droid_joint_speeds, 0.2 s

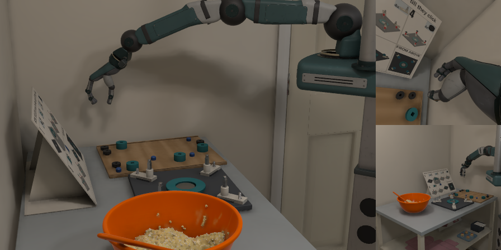R joints -20 78 35 30 0, 801 284 197, 0 0 -100, 94 34 0, 39, tips 15 20 125, 24 74 126, 6 74 125. Torso joints 854. Base. Camera -313 1590 606, 48 -83 -28, -86 -50 0

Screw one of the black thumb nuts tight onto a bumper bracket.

[0.00, 0.03, -0.05, 0.02, 0.00, 0.59, 0.000, 0.000, 0.000, 0.000, 0.000, 0.000, 0.000, 0.000, 0.000, -0.085, 0.000, 0.000, 0.00]
